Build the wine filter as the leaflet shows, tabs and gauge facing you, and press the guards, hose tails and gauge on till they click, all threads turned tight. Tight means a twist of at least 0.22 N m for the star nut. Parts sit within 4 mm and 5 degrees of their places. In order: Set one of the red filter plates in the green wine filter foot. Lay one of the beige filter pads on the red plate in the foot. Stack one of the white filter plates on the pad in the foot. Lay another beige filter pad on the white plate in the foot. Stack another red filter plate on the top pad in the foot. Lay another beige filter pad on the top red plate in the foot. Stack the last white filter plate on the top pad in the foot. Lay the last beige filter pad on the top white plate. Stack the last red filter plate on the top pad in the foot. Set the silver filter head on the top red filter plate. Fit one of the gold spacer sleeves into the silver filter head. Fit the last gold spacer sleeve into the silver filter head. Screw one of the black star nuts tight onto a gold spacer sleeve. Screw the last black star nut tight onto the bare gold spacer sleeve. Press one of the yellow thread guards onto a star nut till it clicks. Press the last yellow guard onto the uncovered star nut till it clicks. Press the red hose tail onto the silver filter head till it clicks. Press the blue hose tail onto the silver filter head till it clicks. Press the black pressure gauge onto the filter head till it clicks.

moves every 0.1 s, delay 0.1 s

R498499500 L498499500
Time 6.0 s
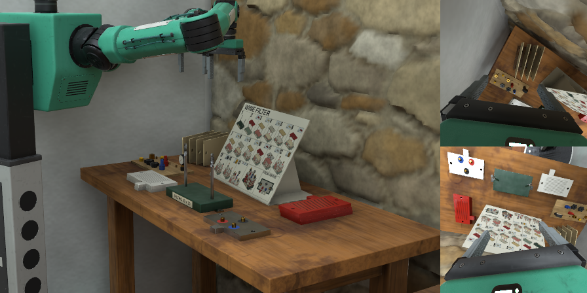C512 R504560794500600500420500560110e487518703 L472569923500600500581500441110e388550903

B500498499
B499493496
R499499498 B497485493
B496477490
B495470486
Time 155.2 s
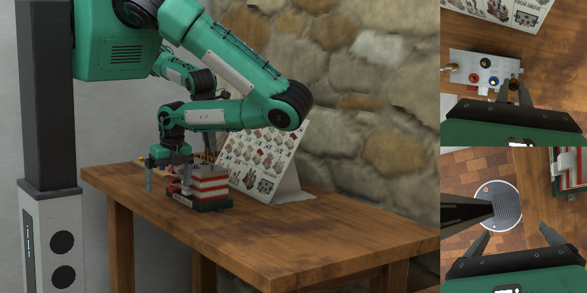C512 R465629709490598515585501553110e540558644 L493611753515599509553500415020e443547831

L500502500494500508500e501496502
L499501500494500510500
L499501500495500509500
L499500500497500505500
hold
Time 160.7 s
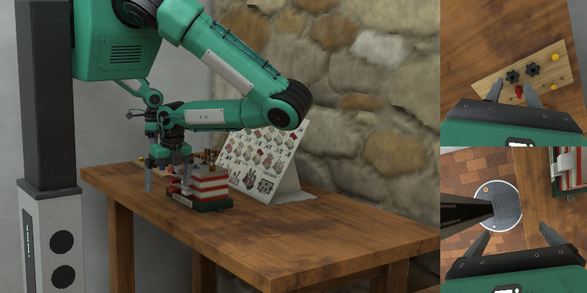C512 R465629709490598514585501553110e540558644 L436643875500600499508501600047e368529850

hold
hold
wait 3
L501498498
hold
L500498498
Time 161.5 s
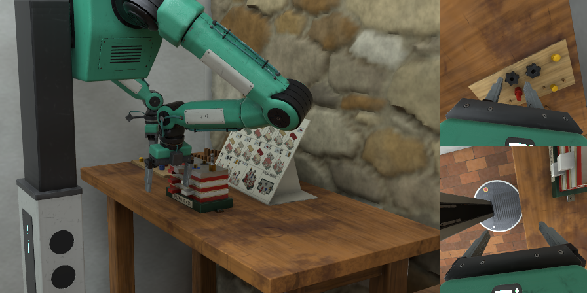C512 R465629709490598514585501553110e540558644 L436645875500600500508500600047e368530850

hold
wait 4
L500502498
L500505497500499500500
L501510497
L501513497500499500500
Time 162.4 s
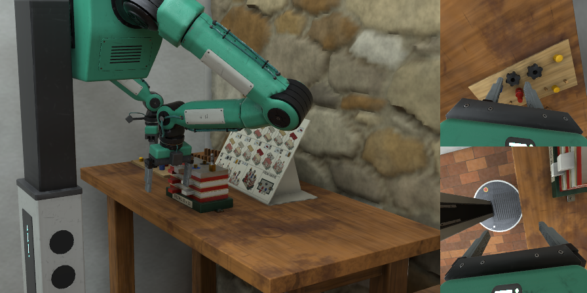C512 R465628709490598514585501553110e540558644 L436647874500600500507500600047e369531849

L501514497501499500500
L500512498
L499508499
L499504499
hold
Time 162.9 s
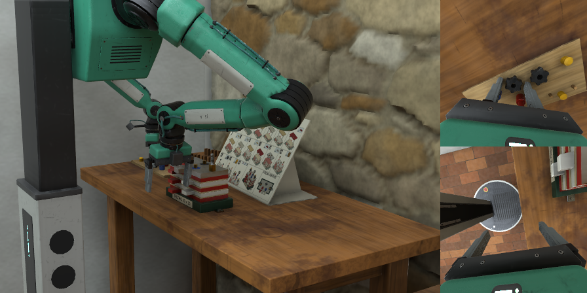C512 R465628709490598514585501553110e540558644 L436653874500600500506500600047e372535848

hold
L500498499500500500460
L500498499500500500460
L500499499500500500460
L500499499500500500490
L500499498500500500490
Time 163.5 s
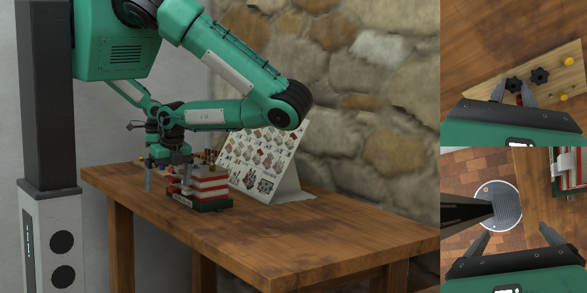C512 R465628709490598514585501553110e540558644 L436653874500600500506500600034e372536848

L500499499500500500490
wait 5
L500492498
L500484498
L500472497
L501463494500501500500
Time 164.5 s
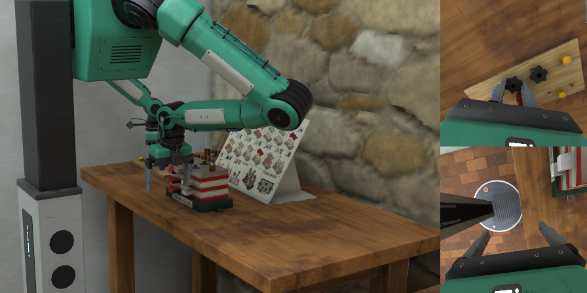C512 R465629709490598514585501553110e540558644 L437650874500600500506500600034e371534849

L505459485500502500500
L510461474500504500500
L515467463500507500500e496486503
L517473455500508500500e501491503
L517479456499507500500
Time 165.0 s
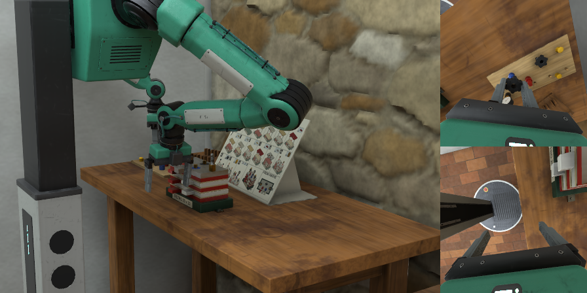C512 R465628709490598514585501553110e540558644 L441631864500600501512499599034e364524850

L515483461499507500500e503507499
L515484462500507500500e499522493
L516483457500507500500e495536486
L517480453500508500500e499542483
L519478451500509500500e506544482
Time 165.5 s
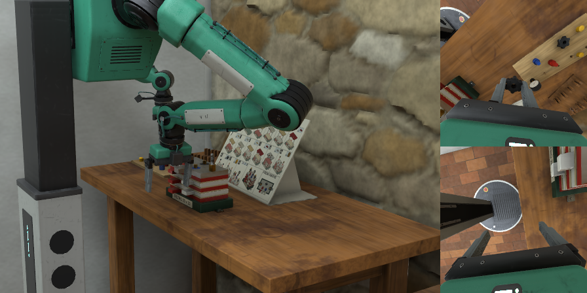C512 R465628709490598514585501553110e540558644 L450622842500600500525500597034e364531848

R500500498 L520478450500509501500e513545482
L521478449500509501500e519544481
L521478448500509500500e524543480
L520478448500509500500e529542478
L520478449500509500500e534540477
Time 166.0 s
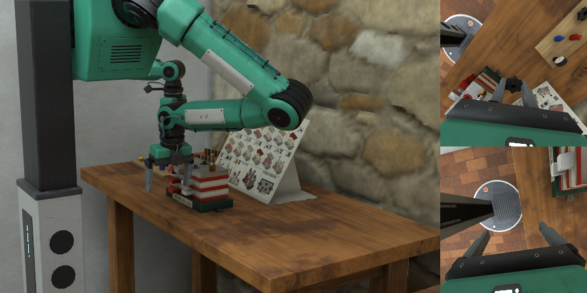C512 R465629709490598514585501553110e540558644 L461610815500600500541500591034e370553838

L520479451500509500500e538536476
L518482454500508500500e538532477
L513489465500506500500e529522482
L508496478500504500500e518513488
L503501490
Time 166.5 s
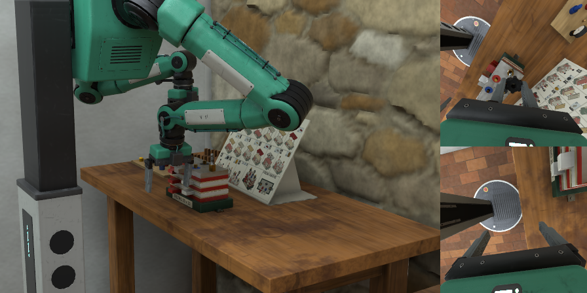C512 R465629709490598514585501553110e540558644 L470600791500600500554500584034e388571826

L499503497
hold
hold
hold
hold
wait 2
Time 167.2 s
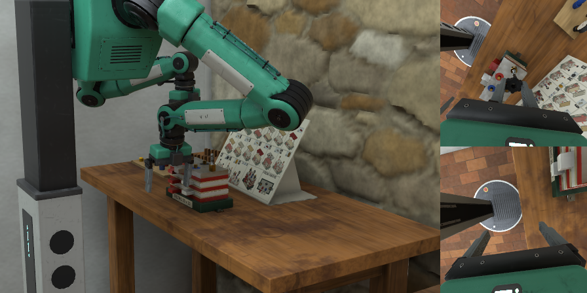C512 R465629709490598514585501553110e540558644 L471601789500600500555500583034e389573824

L499500500
hold
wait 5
L501505498502500503500
L502511497504500507500
L504515497506499509500
